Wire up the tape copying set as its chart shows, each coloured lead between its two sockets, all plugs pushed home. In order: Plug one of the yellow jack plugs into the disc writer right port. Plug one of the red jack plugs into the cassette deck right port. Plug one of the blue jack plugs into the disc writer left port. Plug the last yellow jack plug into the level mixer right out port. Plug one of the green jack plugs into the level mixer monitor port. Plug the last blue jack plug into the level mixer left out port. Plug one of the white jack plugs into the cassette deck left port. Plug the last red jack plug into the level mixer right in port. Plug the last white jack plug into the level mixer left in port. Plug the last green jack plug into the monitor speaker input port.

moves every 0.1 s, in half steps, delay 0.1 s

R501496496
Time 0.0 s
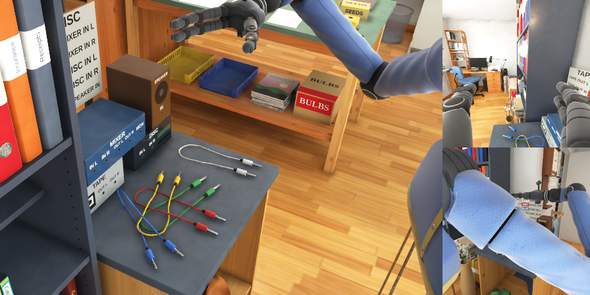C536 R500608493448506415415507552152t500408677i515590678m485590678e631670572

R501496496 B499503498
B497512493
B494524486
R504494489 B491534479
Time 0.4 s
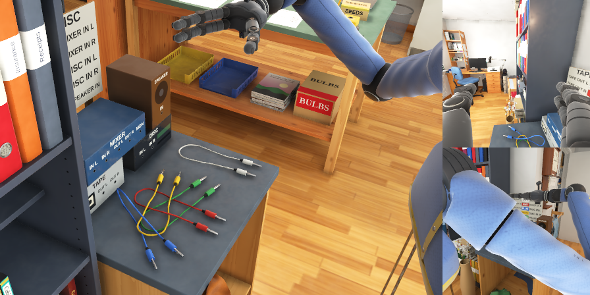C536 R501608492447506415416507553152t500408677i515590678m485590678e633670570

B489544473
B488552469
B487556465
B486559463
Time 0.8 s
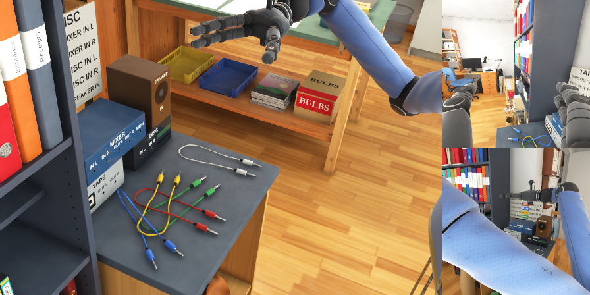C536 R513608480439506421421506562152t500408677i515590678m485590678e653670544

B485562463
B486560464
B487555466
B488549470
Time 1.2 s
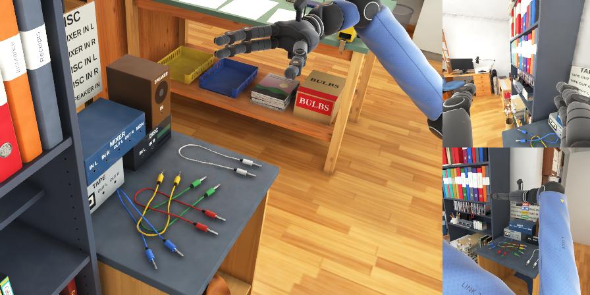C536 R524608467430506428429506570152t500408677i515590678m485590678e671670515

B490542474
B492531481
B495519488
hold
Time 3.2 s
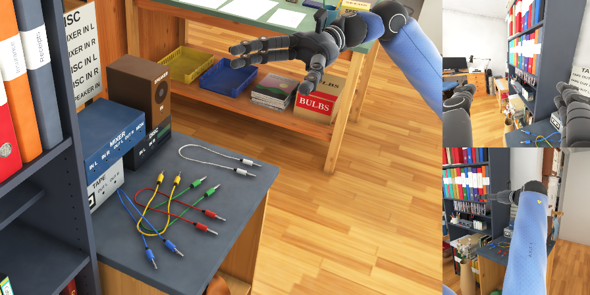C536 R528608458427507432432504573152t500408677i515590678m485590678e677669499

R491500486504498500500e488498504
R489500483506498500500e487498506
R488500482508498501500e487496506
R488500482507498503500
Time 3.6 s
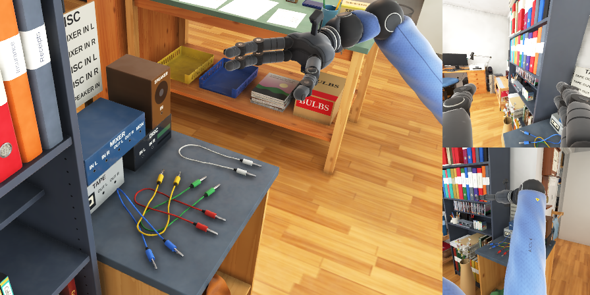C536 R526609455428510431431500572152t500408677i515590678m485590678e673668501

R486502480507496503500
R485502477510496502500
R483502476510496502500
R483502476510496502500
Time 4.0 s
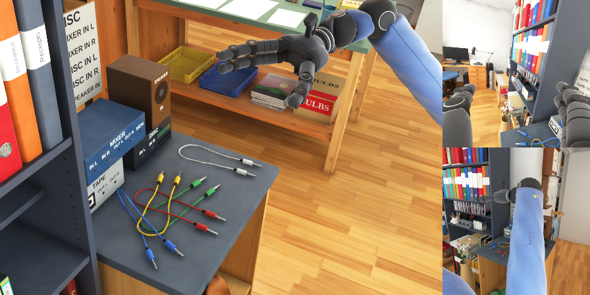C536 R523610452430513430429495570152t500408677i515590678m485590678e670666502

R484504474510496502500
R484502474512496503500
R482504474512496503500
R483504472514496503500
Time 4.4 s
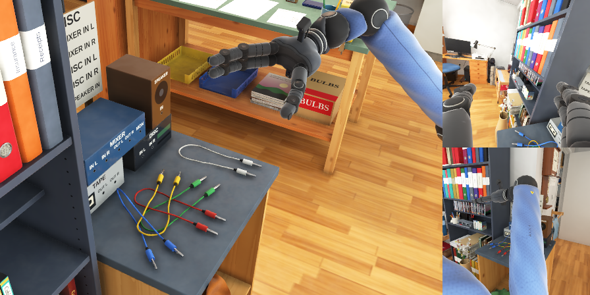C536 R518611447432517429427488567152t500408677i515590678m485590678e665664505

R483504472514496503500
R483506472514494503500
R481508471516494504500
R481506471516494504500e479476515
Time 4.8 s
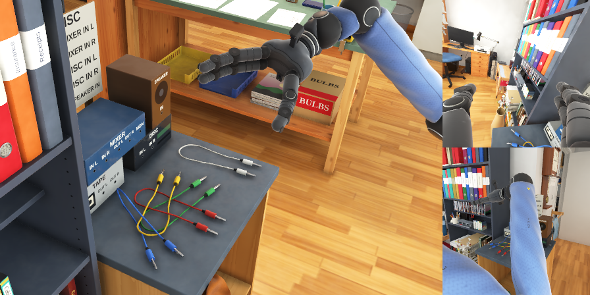C536 R514614440434524428425478562152t500408677i515590678m485590678e656660508

R484506470516494504500e483472517
R485508473517494505500e480474514
R485510473518494503500e478476513
R485510473518494503500e477474515
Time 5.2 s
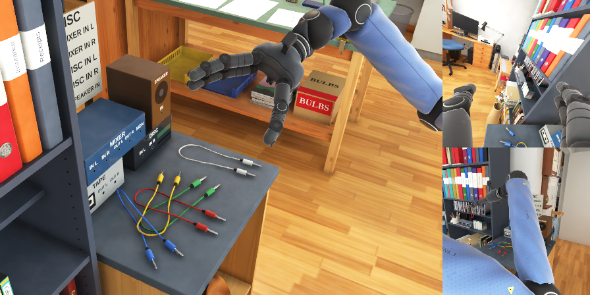C536 R510616435437530429423469555152t500408677i515590678m485590678e652655510

R485510473520494504500e477472515
R487512473520494504500e478470513
R488512476520492504500e480468514
R487514478522492504500e479464515
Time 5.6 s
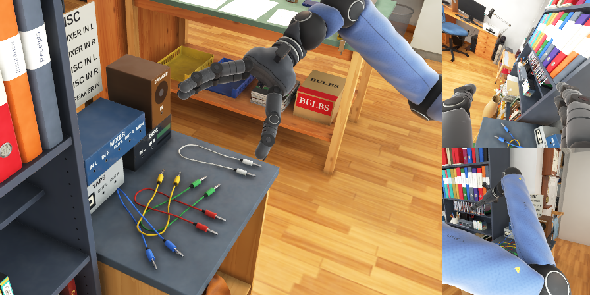C536 R507620430439539430421459546152t500408677i515590678m485590678e645649513

R488514480522494504500e482466514
R490514481522492504500e482466512
R489514483522492504500e482464512
R491514484522492504500e482460512
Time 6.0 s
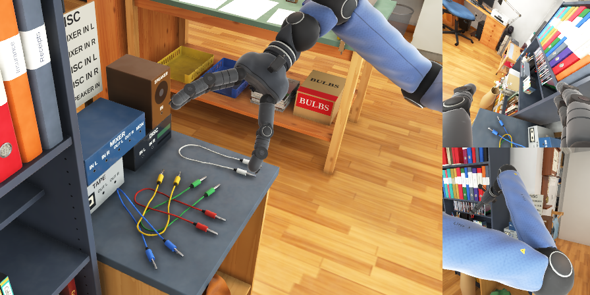C536 R504624426442548434420450534152t500408677i515590678m485590678e639642516

R492516486524492505500e484460513
R493516491524492505500e485460511
R492516493525492503500e485460511
R494518493525492503500e486460509
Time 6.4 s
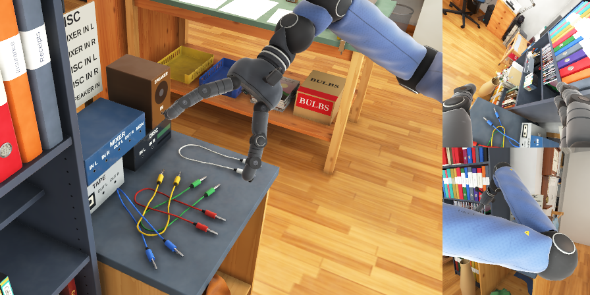C536 R501629424444558441421441517152t500408677i515590678m485590678e632630519

R496520494525492503500e487458510
R496522494525490503500e487458510
R495524496525490503500e488460508
R496524499525490503500e489460506
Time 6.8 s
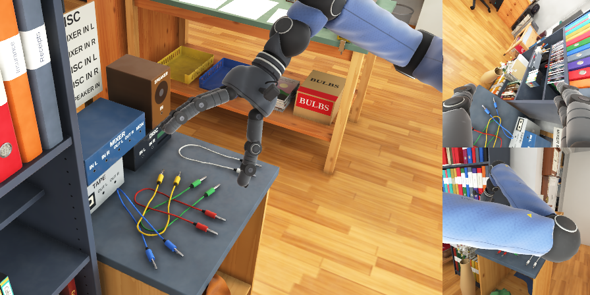C536 R500635423447567448422437500152t500408677i515590678m485590678e628621521

R498524499525488503500e491458507
R500526500525488503500e491456507
R501528503525488503500e491458505
R502528507525488501500e491458505
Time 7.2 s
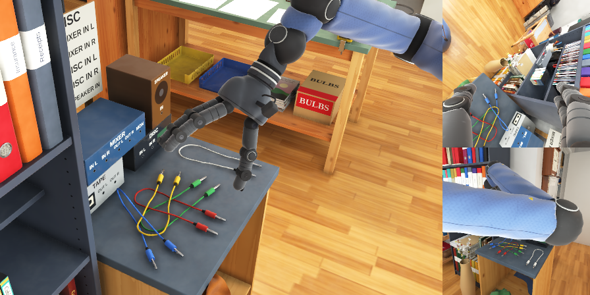C536 R499641424449573455424437483152t500408677i515590678m485590678e625614522

R503528510525488501500e490460503
R505528510525488501500e496458505
R506528513525488501500e495458502
R506526517523488501500e499458504
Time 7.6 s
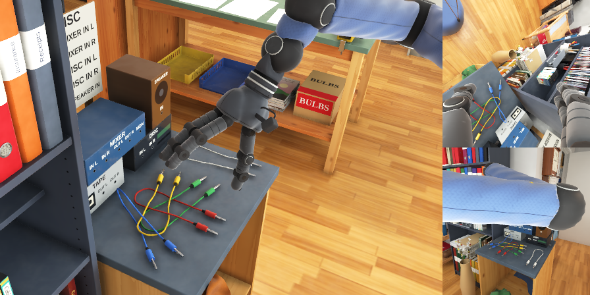C536 R500649428452581467428442462152t500408677i515590678m485590678e622602523

R507526520523488501500e497458501
R508524523523490501500e497462501
R510520523523490501500e499458504
R511524526522488498500e501468503
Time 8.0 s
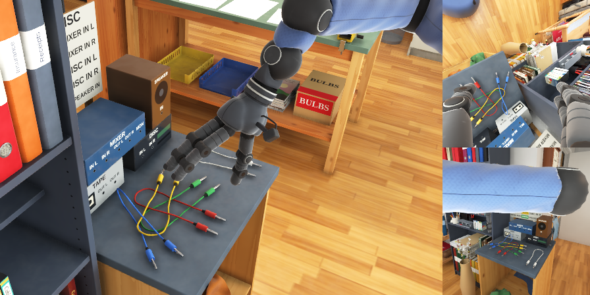C536 R501655433454585476432448448152t500408677i515590678m485590678e621595523

R511516528522488498500
R512520529522490498500e501462498
R512516530522490498500e504452500
R513512533520490497500e508464501
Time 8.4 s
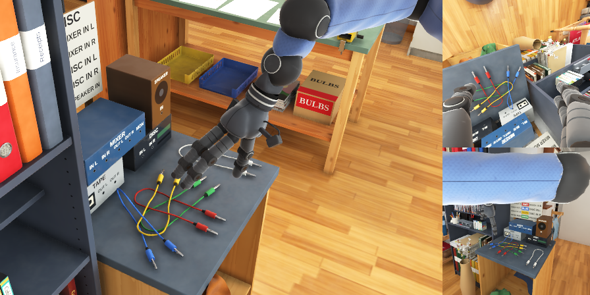C536 R504660441457589488438460433152t500408677i515590678m485590678e621584523

R514512531520492497500e506466500
R515514532519492497500e505466498
R515512534519492497500e507470498
R513508533518492498500e509474499
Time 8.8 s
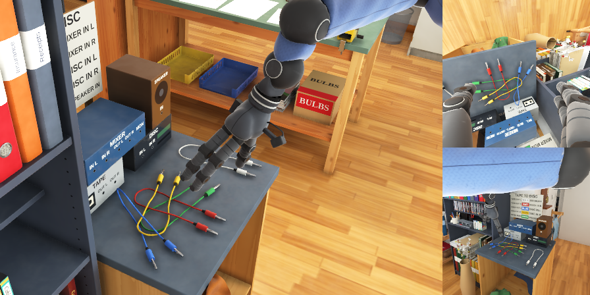C536 R506663448459591496441470425152t500408677i515590678m485590678e621578523

R515508532518492498500e511478500
R515506532517494496500e507474498
R514504531515494495500e507474498
R514504529514494497500e508478497
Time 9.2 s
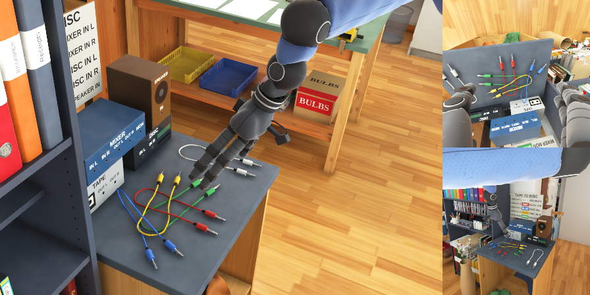C536 R510666456461592505445481418152t500408677i515590678m485590678e623572522

R514502529514494497500e513482501
R515502527514494497500e511482500
R514500525512494496500e511482500
R513502522512496496500e507482498
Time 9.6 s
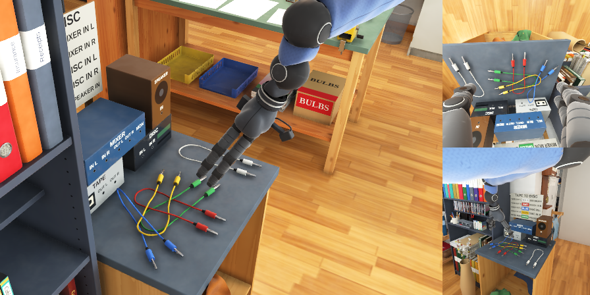C536 R513667464462592513450492414152t500408677i515590678m485590678e625566522

R513500522510498497500e511488500
R511498521510496497500e511488500
R512498520510496497500e509488499
R511500515508498497500e505490498
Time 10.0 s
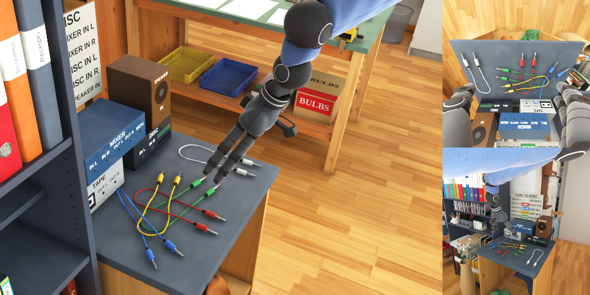C536 R516668470464591519452499412152t500408677i515590678m485590678e626562521

R508498514507498498500e507492498
R506496511507498498500e506494500
R507498509505498498500e506496500
R508498507e510500502
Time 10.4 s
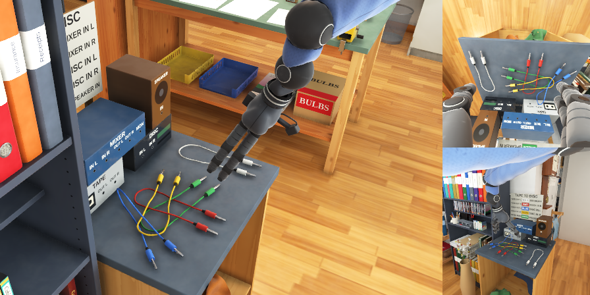C536 R517668473464591522454503411152t500408677i515590678m485590678e626560521

R506496507503500499500e508500501
hold
R503498499503498499500
hold
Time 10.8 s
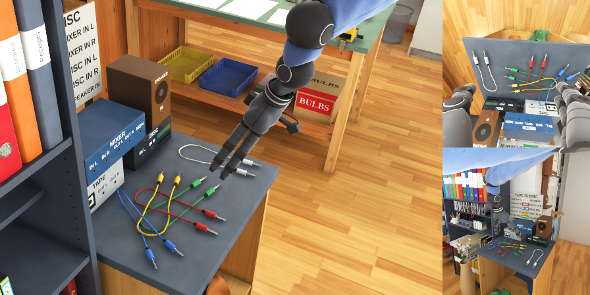C536 R518668475465591523455505411152t500408677i515590678m485590678e627558520

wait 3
R500496496
R500494494
R502494494
hold
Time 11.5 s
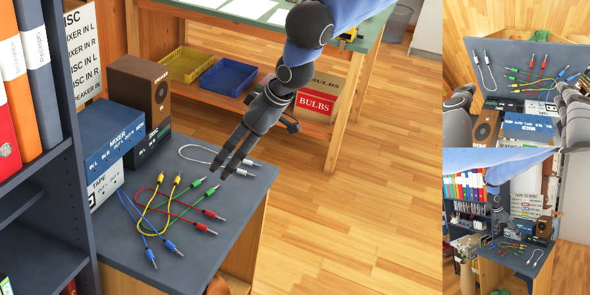C536 R518668474465591523455506411152t500408677i515590678m485590678e626558520

hold
hold
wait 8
R489506502497508501500t500501500i500499500m500499500
R474516507493518502500t500510500i500490500m500490500
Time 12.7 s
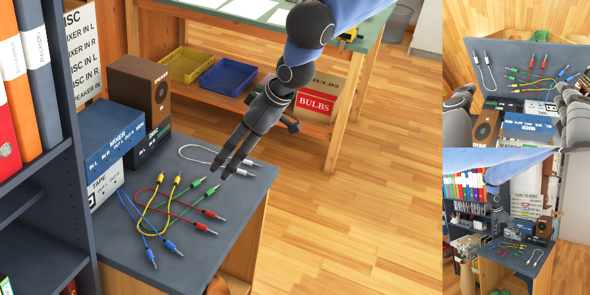C536 R518668475465591523454505411152t500408677i515590678m485590678e625559520

R461524513489526500500t500512500i500488500m500488500
R452528518487532499500t500511499i500489499m500489499
R447532520487536501500t500508499i500490499m500490499e455516493
R447534520488536504500t500506500i500489500m500489500e459520495
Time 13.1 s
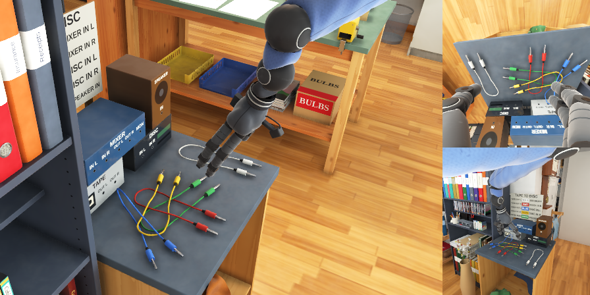C536 R508674478471593522436498423132t500422677i515576678m485576678e615561519

R446532522487536506500t500506500i500488500m500488500e462522494
R446534522487536506500t500506500i500488500m500488500
R446534522487536506500t500507500i500488500m500488500
R445536519488536504500t500508500i500488500m500488500
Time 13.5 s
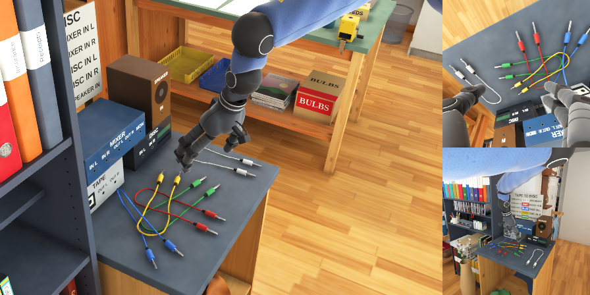C536 R496683484474595520417489445110t500430677i515562678m485562678e605566517

R444536521489536502500t500509500i500488500m500488500
R444538521489534500500t500509500i500488497m500488497e448528484
R449536521490532498500t500509500i500488491m500488491
R450534519490530494500t500509500i500487485m500487485
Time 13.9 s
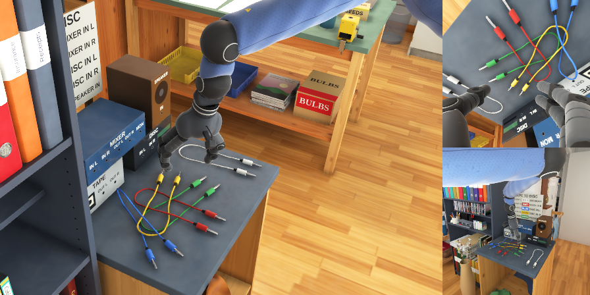C536 R483692489480596517405485471084t500440677i515546676m485546676e593572513

R457532517489526489500t500510500i500488486m500488486
R462528515490524487500t500511494i500489491m500489491
R467524513491522486500t500512489i500490496m500490496
R468522509491520486500t500512485i500494499m500494499
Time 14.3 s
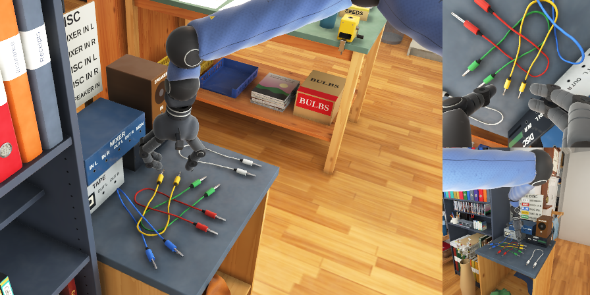C536 R475699493490599512401491490058t500451675i515532661m485532661e582577508

R471520508490516487500t500512488i500495500m500495500
R477518508491514490500t500510493i500495500m500495500e445524465
R484520507494512493500t500507497i500495500m500495500e459518473
R489520502495508496500t500505499e469522479
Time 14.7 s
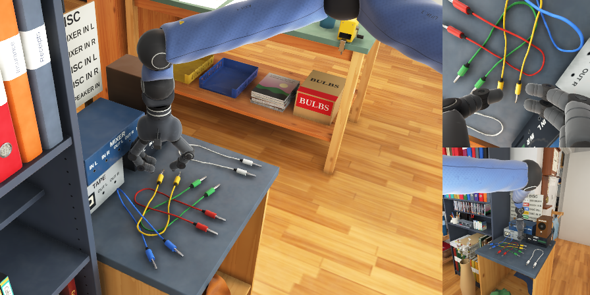C536 R468706496502600503400502505032t500469659i515523660m485523660e568582500

R496518500t500505500e481524488
R500510500t500502500
R501502498t500504499i500498499m500498499
R501502496t500508497i500494498m500495498
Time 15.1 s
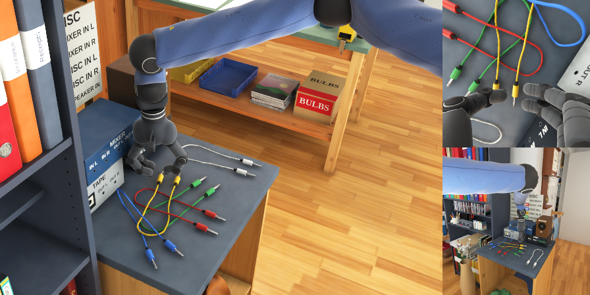C536 R467709496504600501400504507025t500473659i515521660m485520660e566584499

Rt500510496i500492497m500492497
R501496496501500498500i500494498m500495498
R501496496t500498503i500505502m500505502
hold
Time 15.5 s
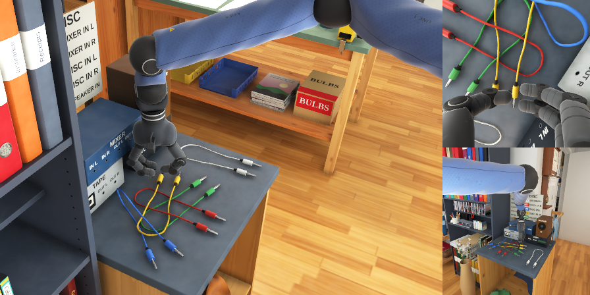C536 R467710496504600501400504507009t500483655i515514657m485514657e566585499

R501500496i500506502
R506518496500504500500
R508534497500508500500t500499500
R506540496
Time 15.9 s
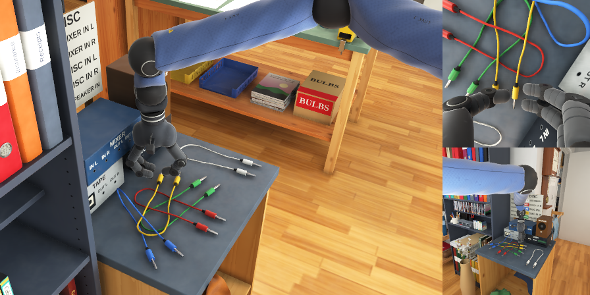C536 R468713496505600501401505510020t500478659i515521660m485521660e566588499

R503532497501502503500
R503518497
Rt500504501i500496500m500496500
R503506499500500500500t500505501i500495500m500495500
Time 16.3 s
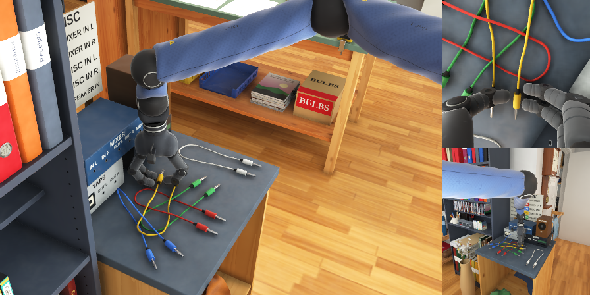C536 R468718495504600501401504511020t500478658i515521660m485521660e565590498

Ri500495500m500495500
Rt500504500i500495500m500495500
Rt500503500i500495500m500495500
Rt500503501i500495500m500495500
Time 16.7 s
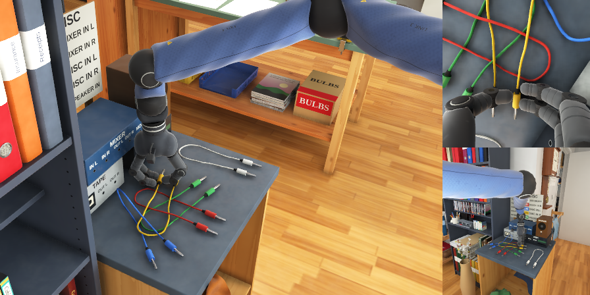C536 R468718496506600501401506511009t500484658i515515660m485515660e564591497

Rt500503501i500495500m500498500
Rt500498501i500495500m500500499
Rt500503499i500498499m500496498
Rt500510494i500493495m500491495
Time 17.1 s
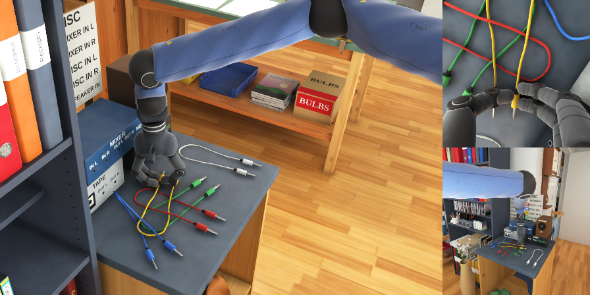C536 R468718496506600501401506511005t500484658i515510661m485513660e564591498

Rt500517490i500489492m500486493
Rt500518488i500487491m500484491
Rt500519488i500486491m500483491
hold
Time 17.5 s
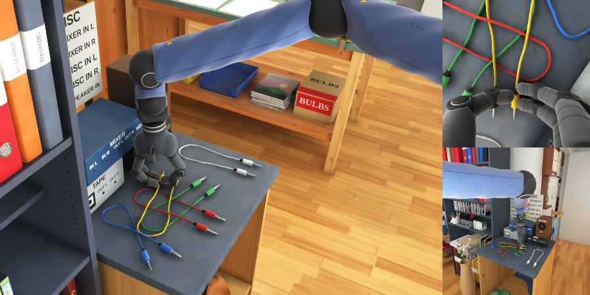C536 R468718496506600501401506511004t500485658i515510660m485513660e564591498

hold
R503486499500498504500
R506468500502494505500
R512462509505480509500
